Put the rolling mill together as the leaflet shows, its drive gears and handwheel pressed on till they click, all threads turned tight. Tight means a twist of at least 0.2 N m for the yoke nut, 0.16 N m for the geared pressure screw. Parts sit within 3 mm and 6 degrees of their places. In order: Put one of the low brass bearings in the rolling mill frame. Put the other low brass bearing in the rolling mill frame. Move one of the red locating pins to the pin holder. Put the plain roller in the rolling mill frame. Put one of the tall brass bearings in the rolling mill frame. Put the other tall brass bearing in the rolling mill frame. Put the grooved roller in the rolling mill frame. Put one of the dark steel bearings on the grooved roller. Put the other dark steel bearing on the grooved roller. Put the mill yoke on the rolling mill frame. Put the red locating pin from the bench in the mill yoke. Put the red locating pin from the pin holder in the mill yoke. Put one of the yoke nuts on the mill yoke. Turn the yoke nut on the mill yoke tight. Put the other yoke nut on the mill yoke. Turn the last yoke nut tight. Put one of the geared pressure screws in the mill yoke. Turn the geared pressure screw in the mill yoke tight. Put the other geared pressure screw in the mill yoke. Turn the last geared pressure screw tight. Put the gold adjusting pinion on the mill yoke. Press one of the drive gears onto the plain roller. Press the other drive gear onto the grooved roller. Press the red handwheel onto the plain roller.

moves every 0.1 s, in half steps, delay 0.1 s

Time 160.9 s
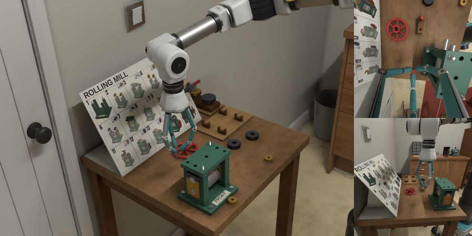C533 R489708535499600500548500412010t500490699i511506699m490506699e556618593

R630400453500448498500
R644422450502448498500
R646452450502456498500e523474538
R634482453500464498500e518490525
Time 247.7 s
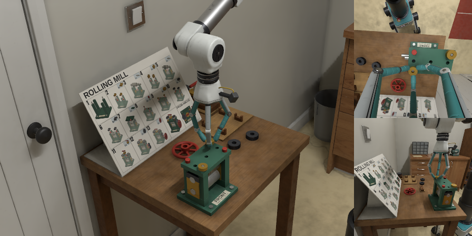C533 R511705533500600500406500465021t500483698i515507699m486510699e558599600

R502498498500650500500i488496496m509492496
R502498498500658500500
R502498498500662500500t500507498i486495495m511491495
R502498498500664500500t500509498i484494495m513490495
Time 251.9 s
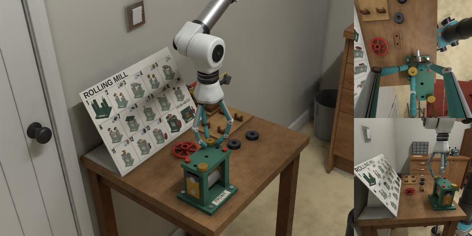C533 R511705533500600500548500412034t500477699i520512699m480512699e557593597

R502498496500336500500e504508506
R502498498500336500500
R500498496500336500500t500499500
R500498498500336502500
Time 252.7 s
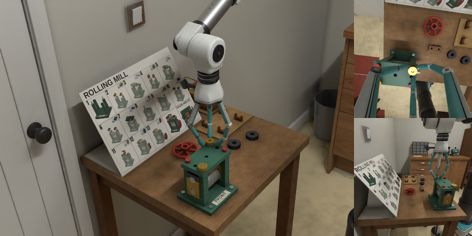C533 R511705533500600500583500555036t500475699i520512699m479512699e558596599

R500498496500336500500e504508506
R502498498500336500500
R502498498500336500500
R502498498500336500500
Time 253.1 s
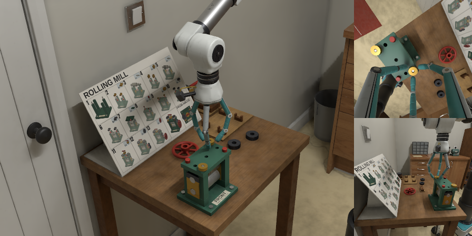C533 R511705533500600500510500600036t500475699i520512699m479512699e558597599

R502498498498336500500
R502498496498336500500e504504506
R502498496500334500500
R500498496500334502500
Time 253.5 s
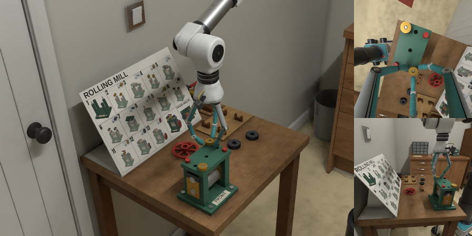C533 R511705533501600500429501571036t500475699i520512699m479512699e558598600

R500496496500334500500
R502498498500336500500
R502498498500342500500e502504504
R502498498500374500500
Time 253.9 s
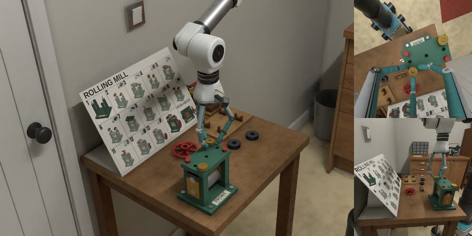C533 R511705533500600500401500490036t500475699i520512699m479512699e558599600

R502498498500412500500
R500496498500450500500
R500498498
hold
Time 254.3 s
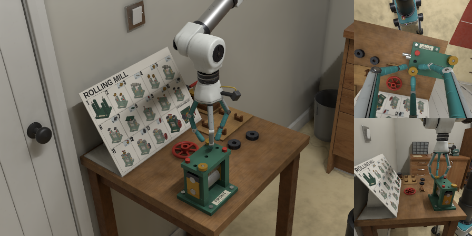C533 R511705533500600500417500444036t500475699i520512699m479512699e558599600

hold
R502498496
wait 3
Rt500505500i496497500m504497500
R502498498500502500500t500510500i492495500m508495500
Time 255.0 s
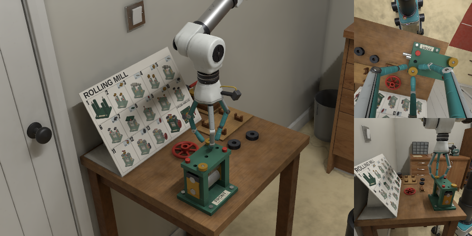C533 R511705533500600500418500443036t500475699i520512699m479512699e558599600

R502496498500504500500t500504499i495497499m505497499
R502496498500508500500t500501500i499500500m499500500
R500498498500516500500t500504499i496498499m504497499
R500498498500526500500t500510498i489494497m511493497
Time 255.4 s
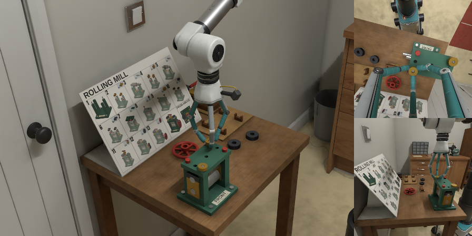C533 R511705533500600500416500445025t500481699i516509699m483510699e558599600

R500498498500552500500t500513496i485491495m516491495
R500498498502578500500t500510497i488494496m511493496
R500498498502612500500i487495496e498496500
R500498498502636500500m509491496
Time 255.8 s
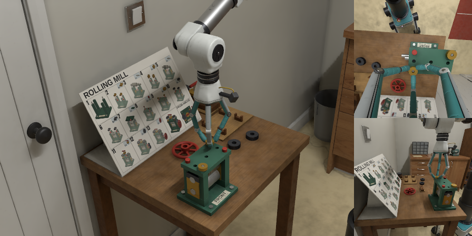C533 R511705533500600500404500472021t500484699i515506699m486510699e558599600

R502498498500652500500i486497495
R502498498500658500500t500510497i484496495m511490495
R502498498500660500500t500512496i483495494m513489494
R502498498500662500500t500513496i481494494m515488494
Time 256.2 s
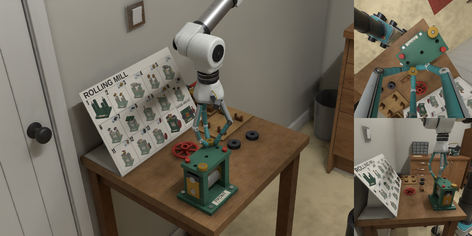C533 R511705533500600500413501549021t500484699i515507699m486509699e558599600

R502498498502664500500
R502498498502664500500
R502498498502664500500i481495494
R502498498500662500500
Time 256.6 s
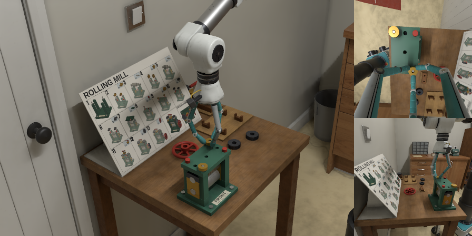C533 R511705533500600500471500596020t500484699i515506699m486509699e558599600

R504498498500662500500
R504498498500662500500
R504498498500664500500
R504498498500664500500
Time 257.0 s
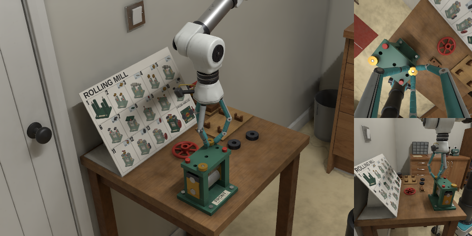C533 R511705533500600500563500577020t500484699i514507699m485509699e559600600

R504498496500664500500i481496494m515487494
R504498496500662498500
R504498496500662498500
R502498496500662498500
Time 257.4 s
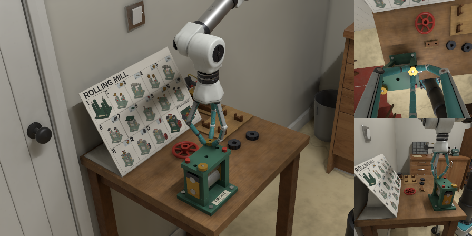C533 R511705533500600500600500501020t500484699i513508699m484508699e559600601

R502498494500664500500i483495494m517489493e489446481
R502498494502664500500
R500498494502664500500
R500498494500664500500
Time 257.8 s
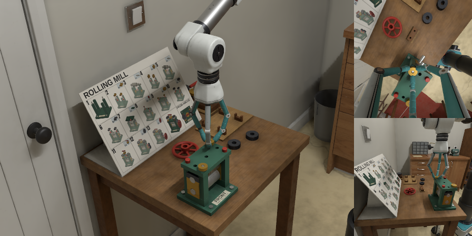C533 R511705533500600500565500424020t500484699i513508699m484508699e557594598

R500498496500664500500e497480492
R500498496500656500500
R500498496500626500500
R498498496500588500500
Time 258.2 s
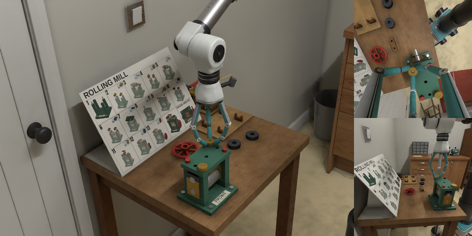C533 R511705533500600500494500400020t500484699i513508699m484508699e557591597

R500498498500550500500
hold
hold
hold
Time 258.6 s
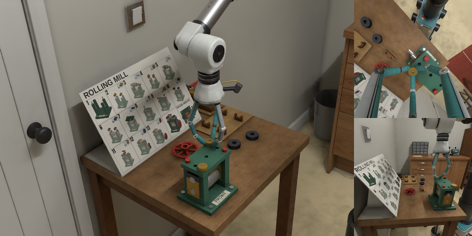C533 R511705533500600500456500410020t500484699i513508699m484508699e556590596

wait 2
R500498498500498500500t500506498i491497497m509494497
R500498498500496500500t500499500i499500500m500500501
R500498498500490500500i501500500m499500500
R500498498500478500500t500499500i501501500m499501500
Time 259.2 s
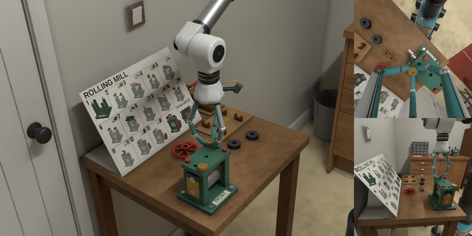C533 R511705533500600500457500410023t500482699i515508699m483509700e556590596

R500498498500454500500t500499500i501501500m498501500
R500498498500426500500t500498500i501502500m498501500
R502498496500392500500t500495500i505503500m496502500
R502498496500366500500
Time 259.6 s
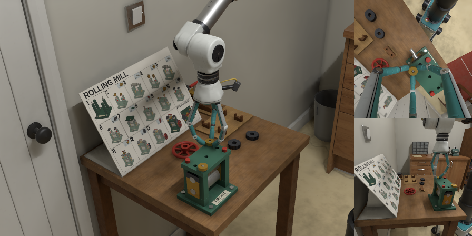C533 R511705533500600500482500402028t500480699i516510699m481510700e557592597

R502498496500350502500m498502500e502512504
R502498498500342502500
R502498498500338502500
R502498498500336500500
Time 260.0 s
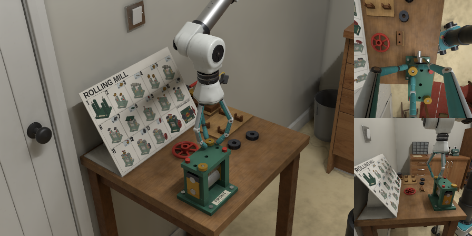C533 R511705533500600500557500418036t500476699i521512700m479512700e557593598

R502498498500334500500
R500498498500334500500e502512504
R500498496500336502500
R502498496500336502500
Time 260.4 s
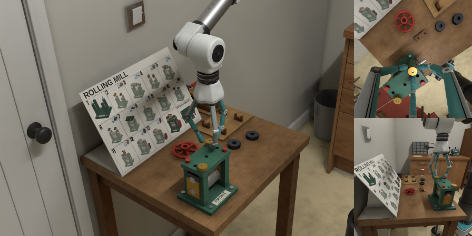C533 R511705533501600500600499493036t500476699i521512700m479512700e557595599

R502500496500336502500
R502498498500336500500
R500498498500336500500
R500498498500336500500
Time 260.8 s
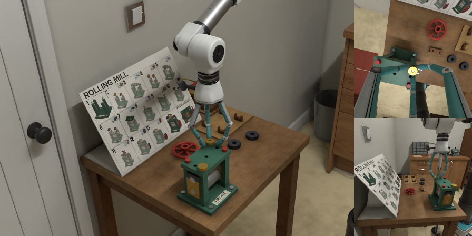C533 R511705533500600500569500572036t500476699i521512700m479512700e558597599

R502498498500336500500
R502498496500336500500
R502496496500334502500
R502498496500334500500e500498502
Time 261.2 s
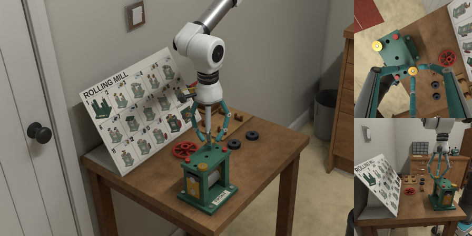C533 R511706533501600500488500599036t500476699i521512700m479512700e558599600

R502498498500336500500
R500498498500336500500
R500498498500336500500e502504504
R500498498500336500500
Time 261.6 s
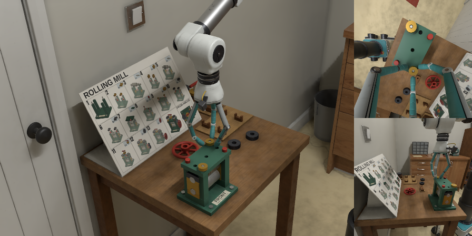C533 R511705533500600500415500553036t500476699i521512700m479512700e558599600

R502498498500336500500
R502498496500342500500e502502504
R502498496500372500500
R502498496500410500500
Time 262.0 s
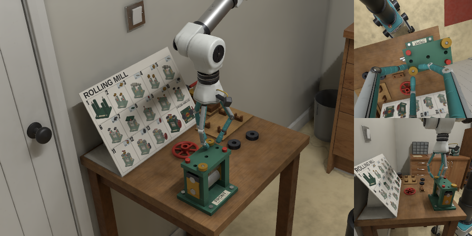C533 R511706533500600500405500470036t500476699i521512700m479512700e558599600

R500498498500450500500
R500498498500476500500
hold
hold
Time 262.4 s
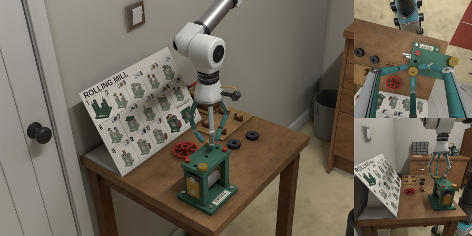C533 R511706533500600500417500443036t500476699i521512700m479512700e558599600

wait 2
Rt500502501i498499500m503498500
R502496496500502500500t500507501i496497500m505497500
R502496496500504500500t500505500m505497500
R502496496500508500500t500506500i496498500m505497500
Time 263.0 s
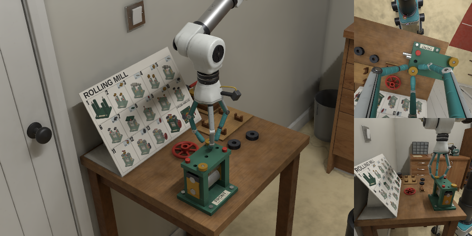C533 R511706533500600500418500443030t500479700i519511699m481511700e558599600

R502498498500516500500t500504500i495498500m505497500
R502498498500528500500t500502500i499500500m502499499
R502498496500552500500t500506497i493496497m509495496
R502498496500578500500t500510496i488493495m514492494
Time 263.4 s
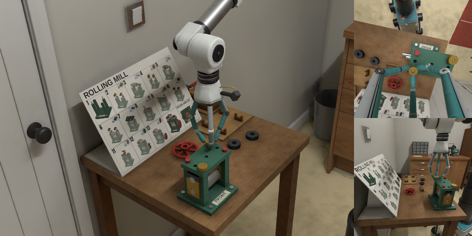C533 R511705533500600500414500449023t500483700i516509700m484509701e558599600

R502498496500610500500m513493495e500498502
R502498496500636500500i488494496m512493496
R502496496502652500500
R502498496502658500500m511493496e500496500
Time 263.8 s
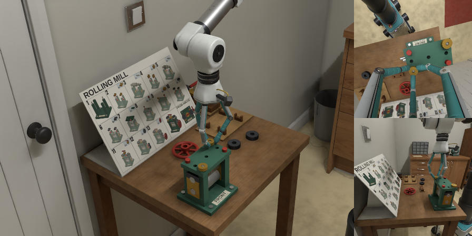C533 R511706533500600500400500508021t500484699i516508699m486509699e558599600

R500498496500662500500t500510497i486493495m513492495
R500498496500662500500t500512496i484492494m515491494
R500496498500664500500t500513495i482491493m516490493
R500496498500664500500m516490494
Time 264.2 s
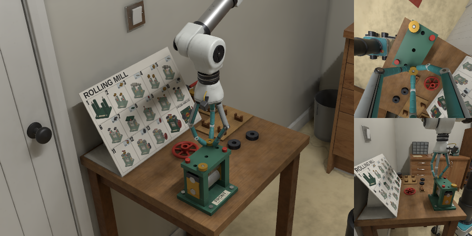C533 R511706533500600500442500581021t500484699i515508699m486508699e558599600

R500496498500664500500t500513496m516491494
R502496498500662500500
R502496498500662500500
R502498498502662500500
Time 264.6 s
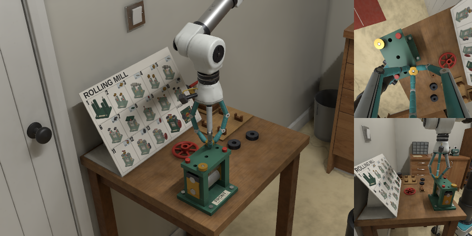C533 R511706533500600499525501597020t500484699i515508699m486508699e558599600

R502498498502664498500t500511497i485493495m514493496
R502498498500664498500t500513496i483492494m515492495
R502496498500664500500m516492494
R502498500500664500500
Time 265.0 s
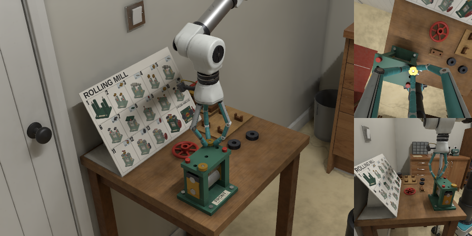C533 R511706532500600500585500553021t500484699i515508699m486508699e558599600

R504498498502664500500
R504498498502664500500
R504498498500662498500e489452481
R504498498500662500500
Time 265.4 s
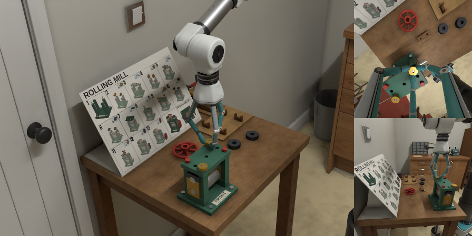C533 R511706533500600500591500458020t500484699i515508699m486508699e558598600

R504496498500662500500
R504498498500664500500
R504498498500664498500
R504498496500658498500
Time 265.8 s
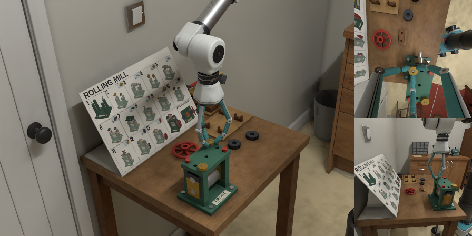C533 R511706533500600500536500407020t500484699i515508699m486508699e557593598

R504496496500626498500i483490494m517491494
R504496496500588500500
R504496496500550500500
hold
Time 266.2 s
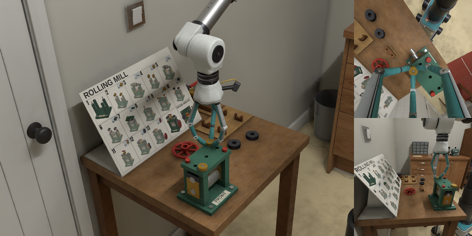C533 R511706533500600500462500408020t500484699i515508699m486508699e557591597

hold
hold
hold
hold
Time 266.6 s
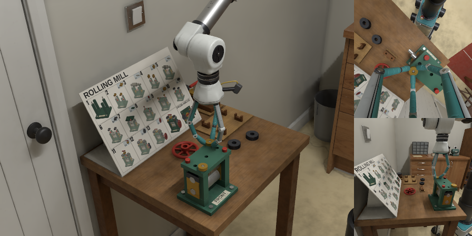C533 R511706533500600500455500411020t500484699i515508699m486508699e557591597

R502498494500496500500t500506498i491495497m509496497
R502498494500494500500t500499500i500500501m500500501
R502498494500488500500i501500500m499500500e500500500
R502498496500478500500t500499500i501501500m499501500
R502498496500454500500t500499500i502501499m499501499
